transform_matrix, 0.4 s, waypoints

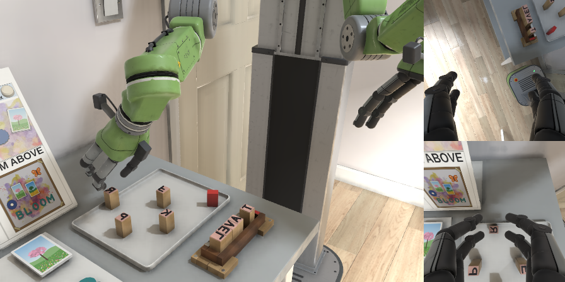R 533 -163 86, -6 -54 -84, -99 11 0, 39, tips 18 -27 147, 18 28 146, -18 27 146, -18 -27 147. L 365 323 209, 26 -14 -96, -47 -88 0, 126, tips 18 74 147, 18 -74 147, -18 -74 147, -18 74 147. Camera 1004 335 485, -78 -44 -45, -50 87 0
right matrix: -0.089 -0.994 -0.063 0.533 -0.834 0.109 -0.540 -0.163 0.544 0.005 -0.839 0.086; gripper: 0.039; thumb: 0.018 -0.027 0.147; index: 0.018 0.028 0.146; middle: -0.018 0.027 0.146; ring: -0.018 -0.027 0.147
left matrix: 0.844 -0.470 0.259 0.365 -0.450 -0.882 -0.136 0.323 0.292 -0.002 -0.956 0.209; gripper: 0.126; thumb: 0.018 0.074 0.147; index: 0.018 -0.074 0.147; middle: -0.018 -0.074 0.147; ring: -0.018 0.074 0.147

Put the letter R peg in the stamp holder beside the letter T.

right matrix: -0.117 -0.990 -0.074 0.533 -0.822 0.138 -0.553 -0.173 0.558 -0.004 -0.830 0.078; thumb: 0.018 -0.028 0.146; index: 0.018 0.028 0.147; ring: -0.018 -0.028 0.147
left matrix: 0.844 -0.470 0.259 0.365 -0.450 -0.883 -0.135 0.323 0.292 -0.003 -0.956 0.209
